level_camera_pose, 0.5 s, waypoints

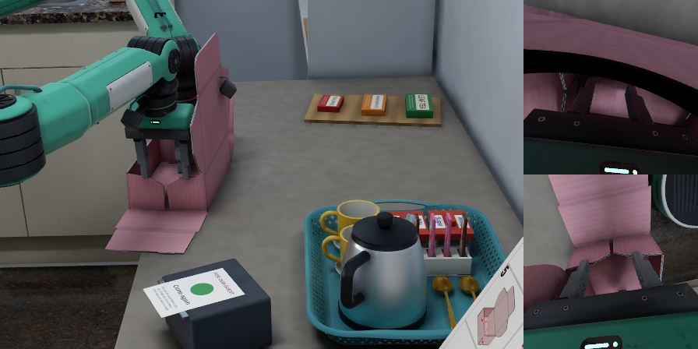R -184 581 1339, 2 99 11, -99 0 16, 63. L -166 632 1497, 1 100 0, -13 0 -99, 44. Base. Camera 1460, -1 41 91, 100 3 0
R454645585502599511401500516063 L459658624501600500487500401044 B500500500

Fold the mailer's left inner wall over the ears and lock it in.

R453650585500599511401499516065 L461633633516597483485486402044
